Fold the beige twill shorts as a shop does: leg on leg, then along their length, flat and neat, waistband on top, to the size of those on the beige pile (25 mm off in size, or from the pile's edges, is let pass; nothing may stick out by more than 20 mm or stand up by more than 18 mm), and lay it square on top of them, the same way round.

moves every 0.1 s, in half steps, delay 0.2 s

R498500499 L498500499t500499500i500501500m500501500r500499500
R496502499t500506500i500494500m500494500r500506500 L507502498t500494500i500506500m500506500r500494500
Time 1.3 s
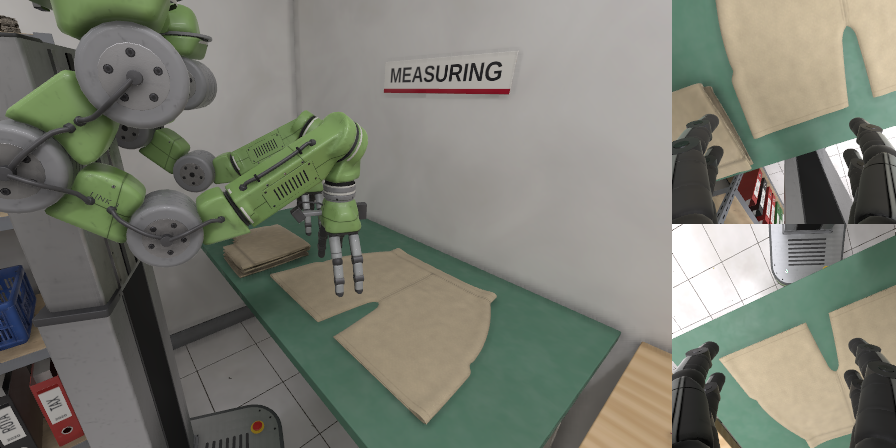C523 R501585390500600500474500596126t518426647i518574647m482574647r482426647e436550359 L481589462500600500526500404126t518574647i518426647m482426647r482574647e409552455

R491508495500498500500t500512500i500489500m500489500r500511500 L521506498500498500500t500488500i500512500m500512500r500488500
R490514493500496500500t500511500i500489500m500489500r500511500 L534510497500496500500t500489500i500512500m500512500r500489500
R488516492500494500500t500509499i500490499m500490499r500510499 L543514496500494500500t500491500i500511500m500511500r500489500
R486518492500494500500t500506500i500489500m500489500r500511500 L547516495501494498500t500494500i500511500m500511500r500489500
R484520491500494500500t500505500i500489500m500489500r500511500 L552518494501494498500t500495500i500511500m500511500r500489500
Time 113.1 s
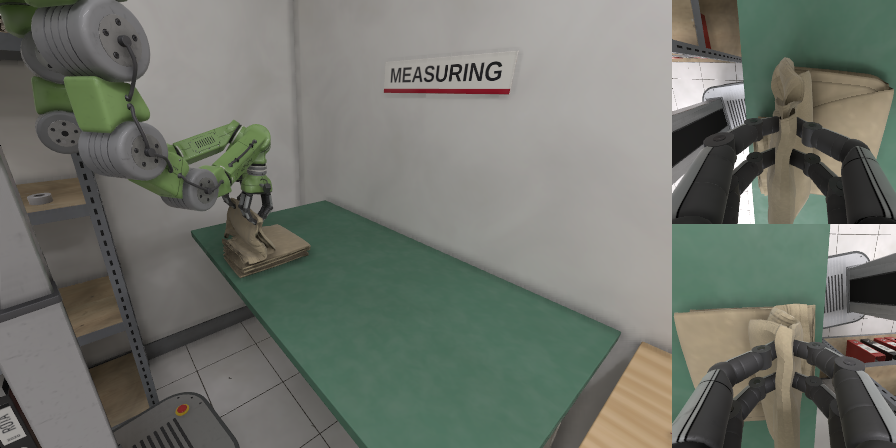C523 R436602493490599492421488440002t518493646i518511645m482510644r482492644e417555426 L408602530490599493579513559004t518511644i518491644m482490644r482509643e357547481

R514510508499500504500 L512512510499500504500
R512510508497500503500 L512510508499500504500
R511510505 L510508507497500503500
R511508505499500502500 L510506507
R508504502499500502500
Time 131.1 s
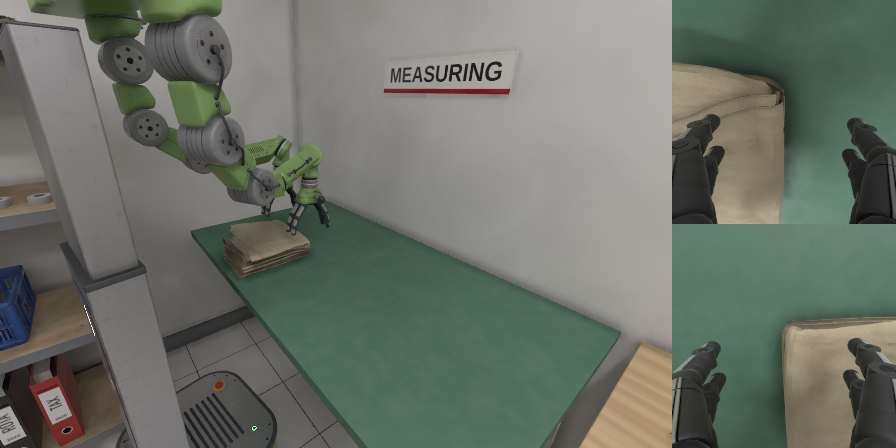C523 R475617515496600498420496440126t519426647i518574647m482574647r482426646e444560447 L442616559497600497580504560126t518573647i518426647m482426647r482574646e386554510

R494488455501500498500 L463484498
R493490450 L459486499502500499500
R493492446501500498500 L454486499
R494492442 L452488499
R492492440501500498500 L452490499501500498500
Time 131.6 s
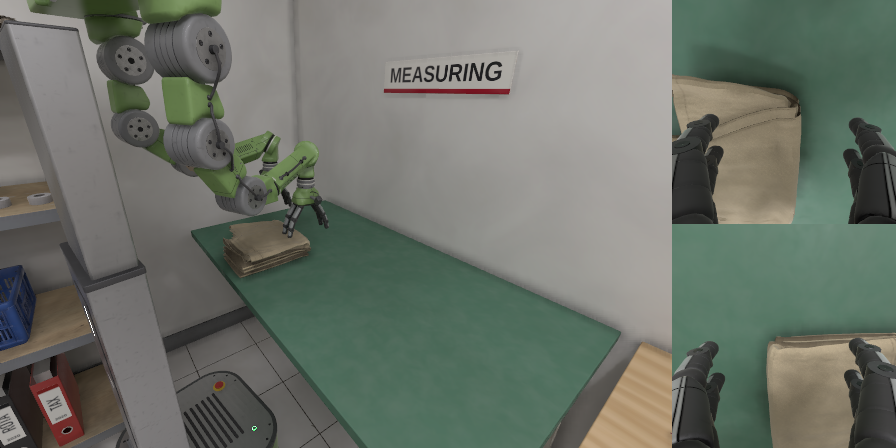C523 R473613502498600499420498440126t519426647i518574647m482574647r482426647e440563436 L431611559498600499580502561126t518574647i518426647m482426647r482574646e379555505

R492494440 L452492499
R492496440500500500500 L452492499
R494496442500500500500 L451494498502500501500
R493498444501500498500 L452496501
R493498446 L456496500
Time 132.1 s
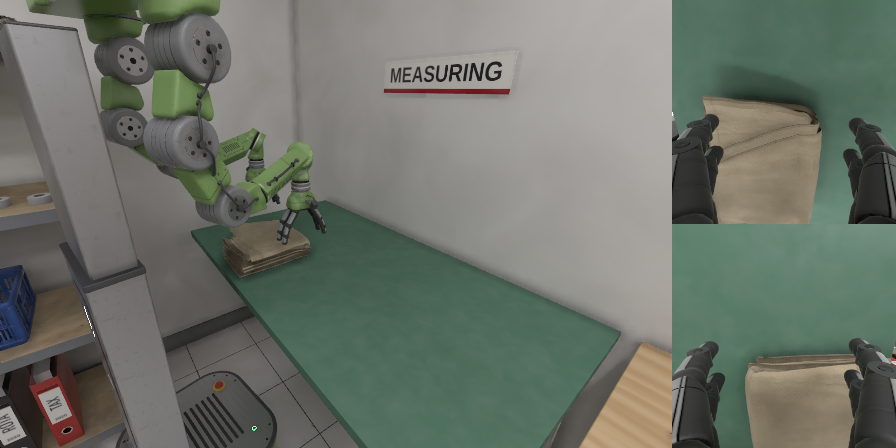C523 R472612486499600500420500440126t519426647i518574647m482574647r482426647e433564422 L418610559500600500580500561126t518574647i518426647m482426647r482574646e371557500

R494498448 L461496499501500498500
R494500455 L463500498
R495500467 L471500498
R498500485501500498500
hold
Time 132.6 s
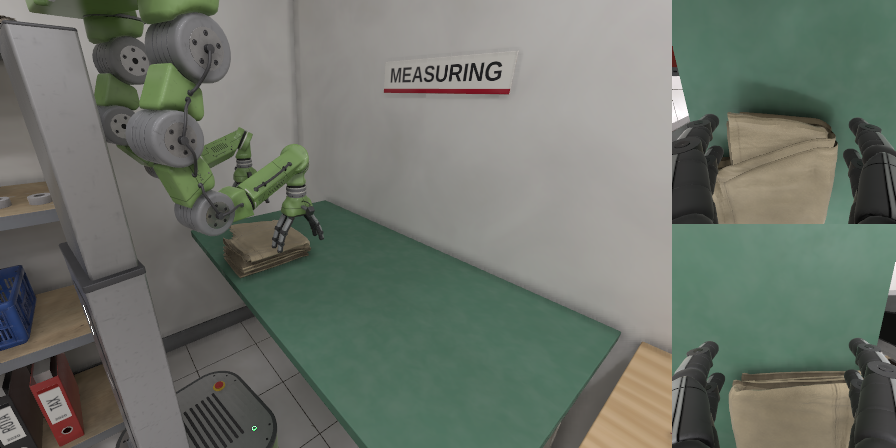C523 R470612475500600501420500440126t519426647i518574647m482574647r482426647e427564413 L409609560501600500580499560126t518574647i518426647m482426647r482574646e366557496

L500500500
hold
hold
R492498485 L490498491
R486498469 L480498484
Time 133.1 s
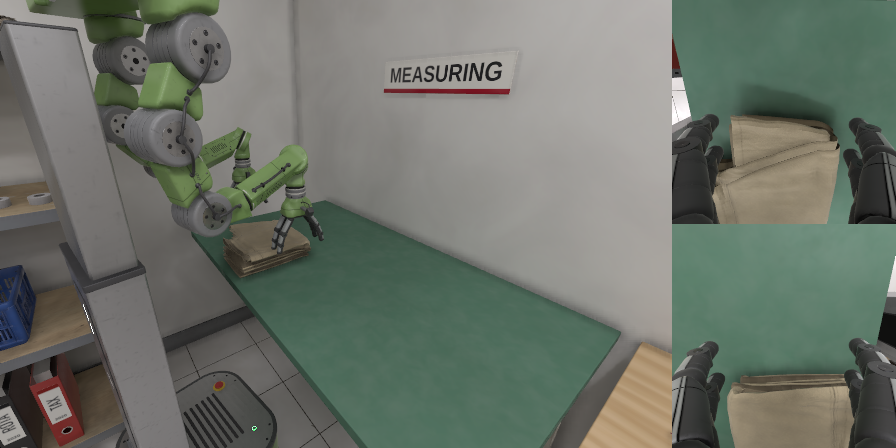C523 R470612475501600501420501440126t519426647i518574647m482574647r482426647e427564412 L409609560501600500580500561126t518574647i518426647m482426647r482574646e366557496

R480500459 L471498477
R478500454 L466498474
R475500449 L464500473
R476500447 L464500473
R474500447 L463500471
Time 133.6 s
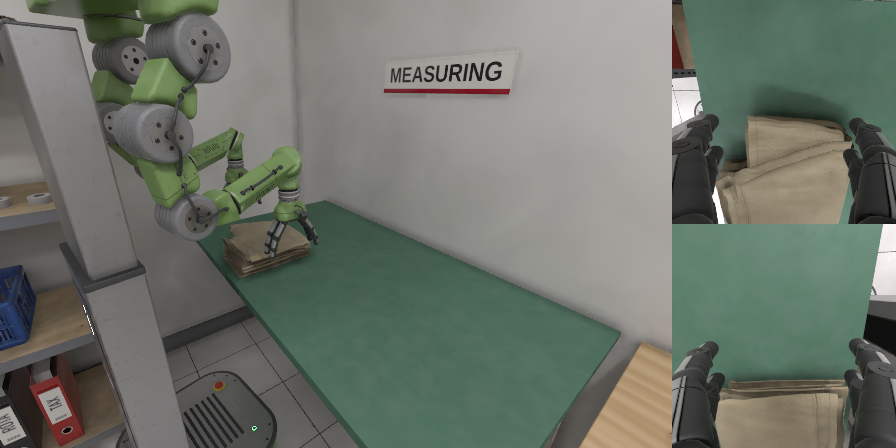C523 R465612464501600501420501440126t519426647i518574647m482574647r482426647e420563403 L401609554501600500580499561126t518574647i518426647m482426647r482574646e361557489

R476500447 L463500471
R475500449 L464500473
R476502452 L465500476
R480502459 L471500479
R484500468 L478500483
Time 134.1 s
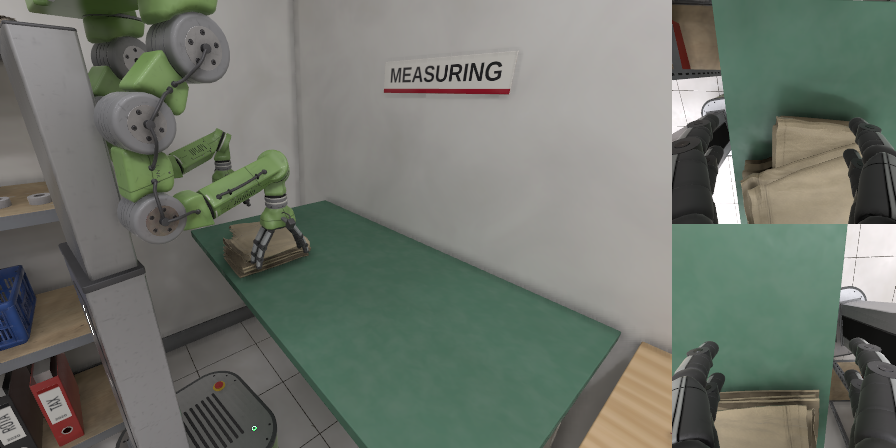C523 R459612451501600501420501440126t519426647i518574647m482574647r482426647e409558392 L392609547501600500580499560126t518574647i518426647m482426647r482574646e356557480

R491500481 L488500490
hold
L500500500
hold
hold
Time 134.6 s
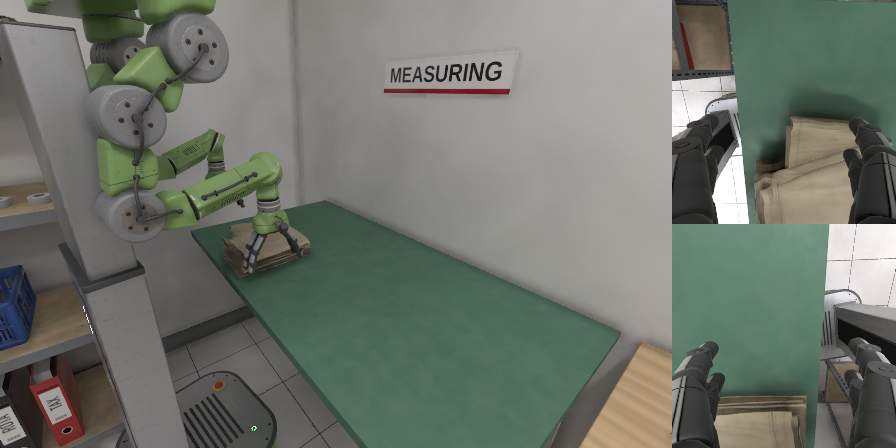C523 R457612446501600501420501440126t519426647i518574647m482574647r482426647e405556389 L388609545501600500580499560126t518574647i518426647m482426647r482574646e354556476

hold
R500500500
hold
hold
hold
hold
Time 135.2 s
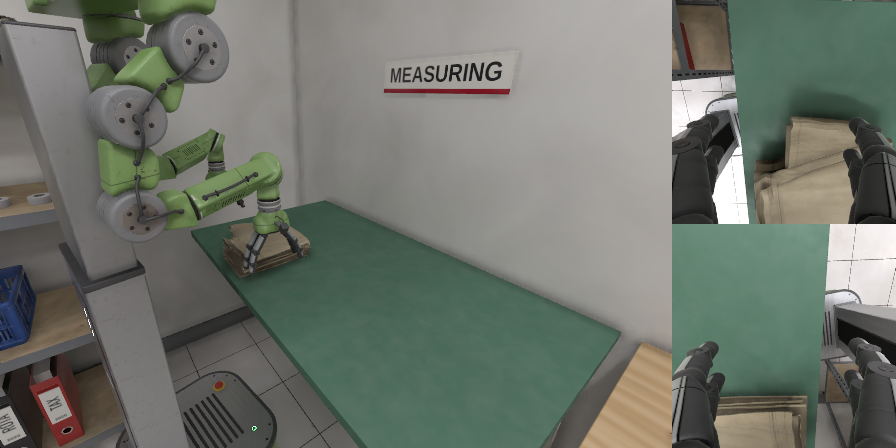C523 R457612446501600501420501440126t519426647i518574647m482574647r482426647e405556389 L388609545501600500580500560126t518574647i518426647m482426647r482574646e354556476

R500500500
hold
hold
hold
hold
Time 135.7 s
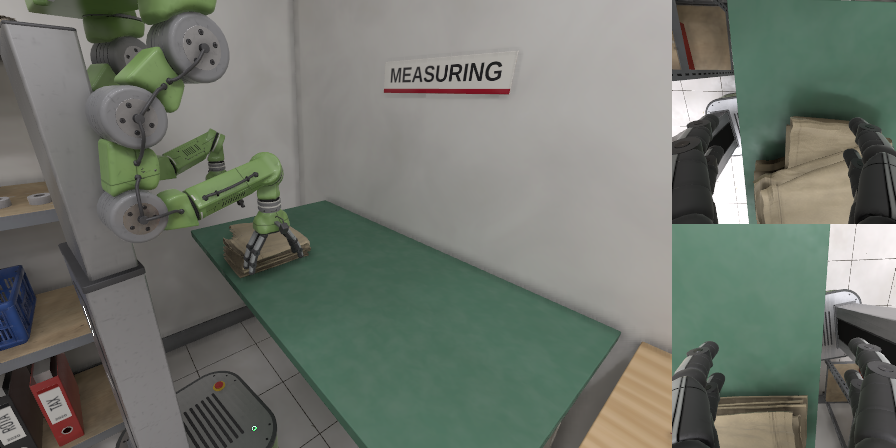C523 R457612446501600501420501440126t519426647i518574647m482574647r482426647e405556389 L388609545501600500580500560126t518574647i518426647m482426647r482574646e354556476

done
